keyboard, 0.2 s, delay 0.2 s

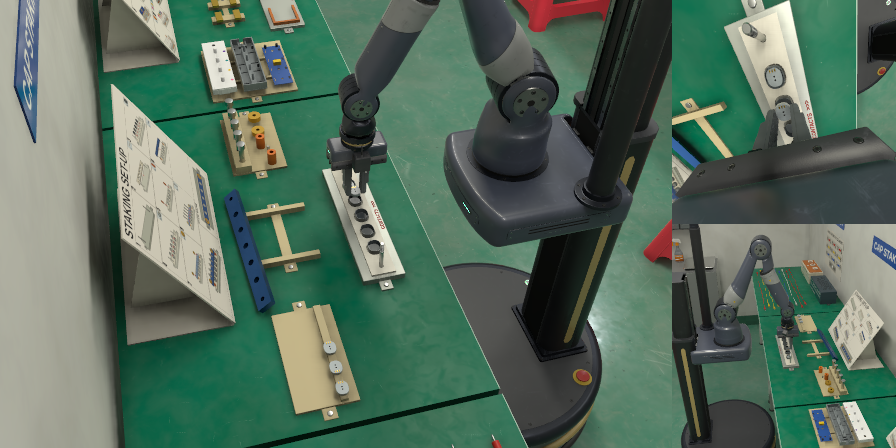R 38 1068 1168, -1 100 -1, 97 1 25, 20. Base. Camera 1925, 0 71 71, 100 0 0

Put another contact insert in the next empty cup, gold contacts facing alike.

> a1 s1 x20
